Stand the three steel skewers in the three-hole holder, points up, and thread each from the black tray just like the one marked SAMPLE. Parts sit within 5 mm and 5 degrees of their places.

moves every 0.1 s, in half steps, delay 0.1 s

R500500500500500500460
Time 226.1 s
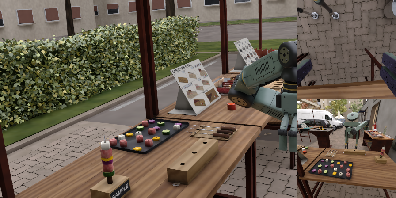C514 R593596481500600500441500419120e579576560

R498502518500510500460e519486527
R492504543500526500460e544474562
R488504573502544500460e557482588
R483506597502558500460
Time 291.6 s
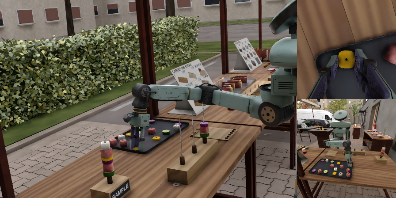C514 R474646628484598487435500576031e563606674

hold
R502472498
R506442497500498500500
R523414491500496500500
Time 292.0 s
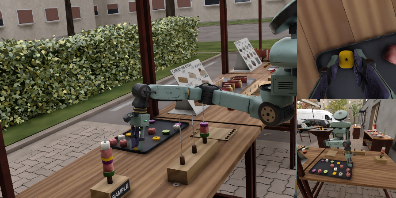C514 R474644627484598487435500576030e563605674

R542408485500494500500
R563408478500492500500
R576418474500490498500
R582424473500488498500
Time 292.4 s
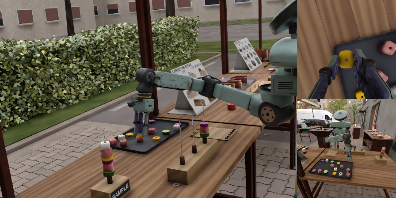C514 R484624624484598486432499573029e568594676

R583426471498488498500e541448513
R583426471498488498500e541444509
R585424471498488498500
R583424471500488498500
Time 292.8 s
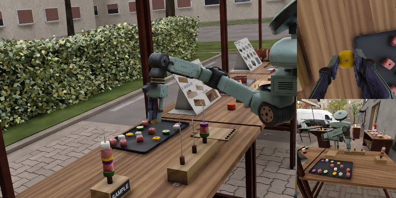C514 R501608618485598485426499567029e576584679

R583424471500488498500
R585424469500488498500
R587426469498488498500
R591438468498488498500
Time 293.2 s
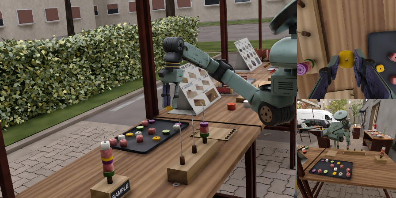C514 R519592612487598484420499560029e582576679

R595454466498488498500
R599472465500488498500
R595490466500488498500
R572502475500492498500
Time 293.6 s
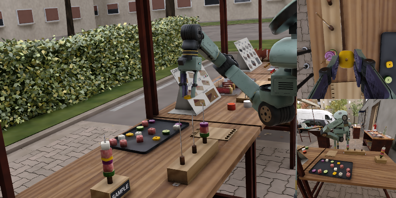C514 R538584605488598483416499554029e588572680

R548506484498494498500
R525506491
hold
hold
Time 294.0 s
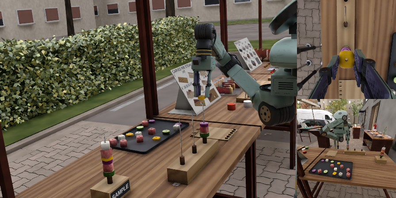C514 R547585602489598482414499550029e590572681

hold
R500510500500500500506
R500522500
R500528500
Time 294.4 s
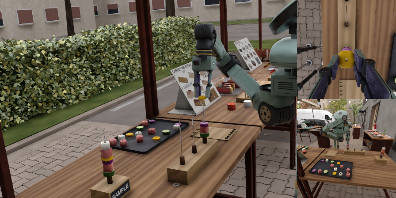C514 R547586602489598482414500550029e590573681

R500532500
R500550500
R500568500500500500504
R500578500
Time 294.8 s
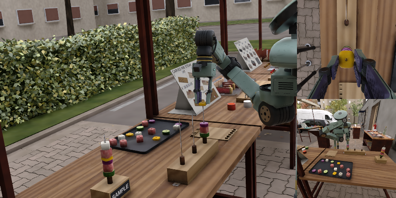C514 R547593602489598482414500550030e590577683

R500576500
R500560500
R500542500500500500516
R500520502
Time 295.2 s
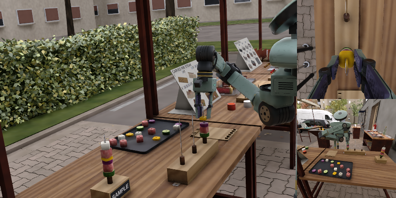C514 R547608602489598482414500550030e591585687

hold
hold
hold
hold
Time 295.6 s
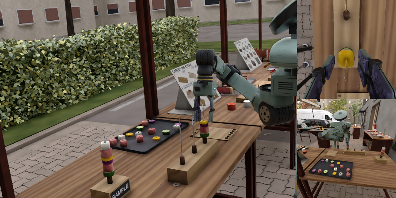C514 R547611602489598482414500550046e591586687

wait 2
R500472500
R500440500
R500410500
R497398504
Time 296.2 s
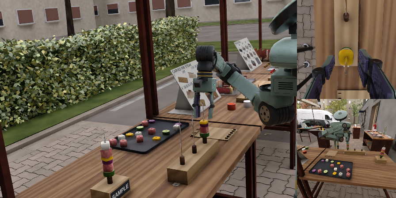C514 R547605602489598482414500551046e591583686

R480406528
R461428553498502500500
R441462579e511500506
R434494590498502502500e522508513
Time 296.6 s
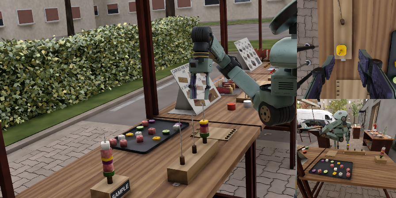C514 R543586607489598481414500551046e591575683

R431514594e522514515
R431528592500502502500e528510514
R434544588500502502500e522518515
R438556587499504504500e514530518
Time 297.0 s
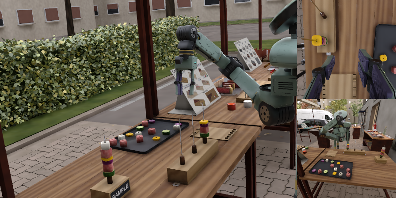C514 R528588628489597480414501552046e596578686

R441566583e518524517
R441570581500502502500e514522514
R443570579498502502500e502532512
R443572579497502504500
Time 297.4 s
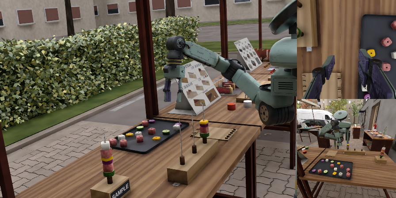C514 R517599642488597479415501553046e597582688

R443574577
R443572577499502504500
R444572575
R443574579500504502500
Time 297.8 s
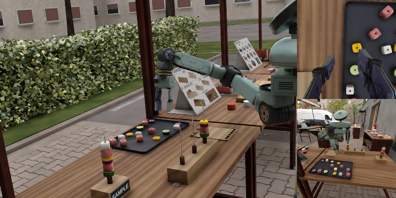C514 R505613658486596477416501554046e595591690

R444570575500504502500
R448564570500502502500
R461550551500502502500
R473536535
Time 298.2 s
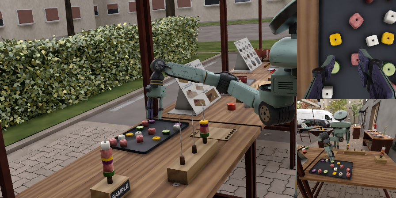C514 R494627673485596475416501555046e589598690

R486520516
R495508507
hold
hold
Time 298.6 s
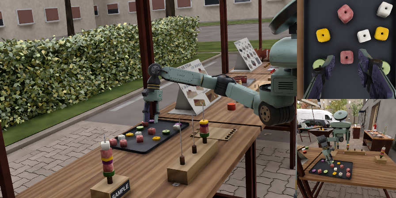C514 R491632678484596475417501555046e586600689

R500520500500496500500
R500538500500492500500
R500552500
R500548498
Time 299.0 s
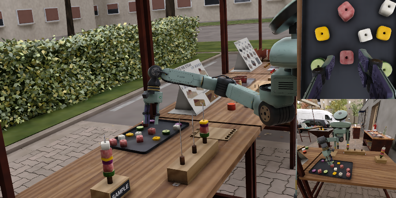C514 R491635678485596475415500553046e587602689

R500540498
R500528500
hold
R500504500
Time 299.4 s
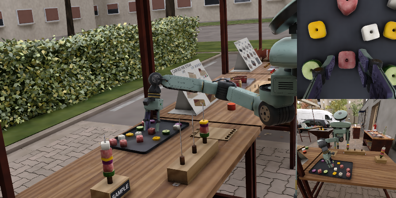C514 R491644678485596475415500553046e588606690

hold
R500500500500498500460
R500500500500498500460
R498500500500500500460
R498500500500500500460
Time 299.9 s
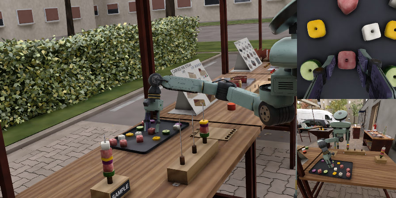C514 R491644678485596475415500552037e588607690

hold
hold
hold
hold
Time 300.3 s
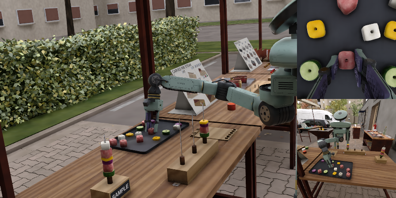C514 R491644678485596475415500552030e587607690

hold
hold
R502470498
R507440493
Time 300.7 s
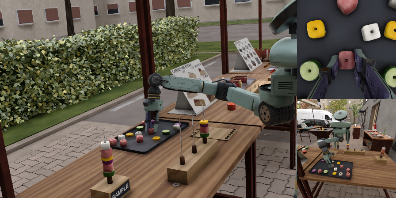C514 R491644678485596475415500552029e587607690

R517416476
R532412456
R544416439
R554426428
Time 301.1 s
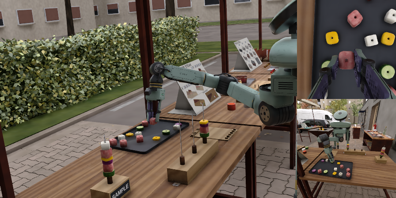C514 R496625670485596476415500552028e591597690

R559434421
R559436421
R559434421
R559436423498498500500
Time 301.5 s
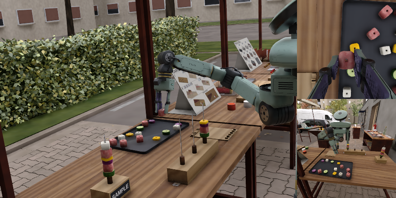C514 R507613656484596476415499552028e596592691

R559434421
R559436423
R559434421
R559434421
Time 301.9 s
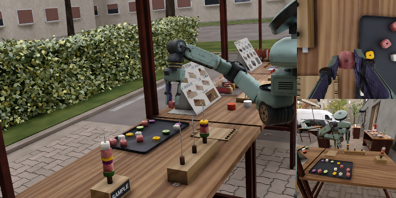C514 R521598638484596476414499552028e601582689

R557436421
R559438419498498498500
R562446415
R566458412
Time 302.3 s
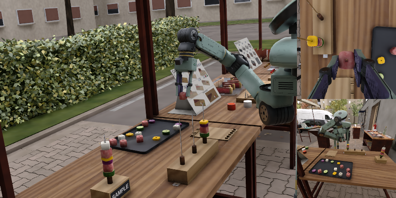C514 R531587623485596476414499551028e602575687

R566476412
R561492417
R547502438
R532506456e488502498
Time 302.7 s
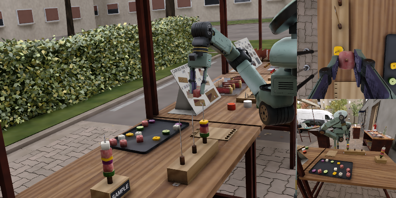C514 R545583605485596476414499551028e604566682

R515504478e484512502
Re490508503
hold
R500500500
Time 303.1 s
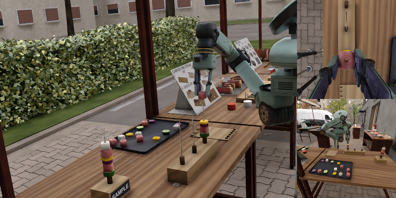C514 R547583602485596475414500551028e602568683

hold
hold
R500510502500500500504
R500520502
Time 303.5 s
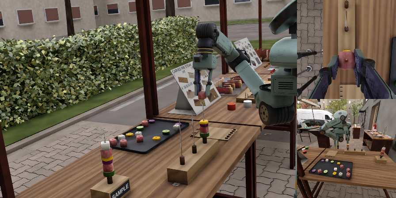C514 R547584602485596475414500551029e602568683

R500526502
R500528500
R500544500
R500560500
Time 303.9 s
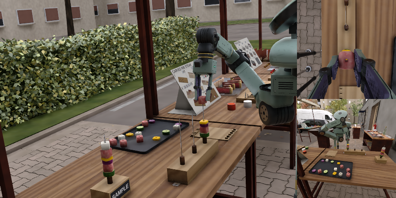C514 R547591602485596475414500551029e602571685

R500570500
R502570500
R500556500
R500538500500500500515
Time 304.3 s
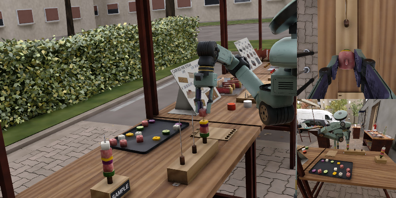C514 R547604602486596475414500551029e603576687

R500518500
hold
hold
hold
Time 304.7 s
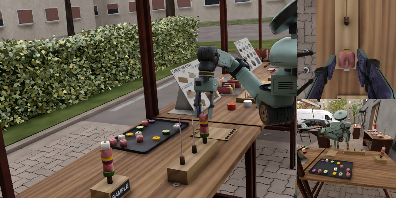C514 R547607602485596475414500551044e603579689

hold
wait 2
R500474500
R500446500
R500418502
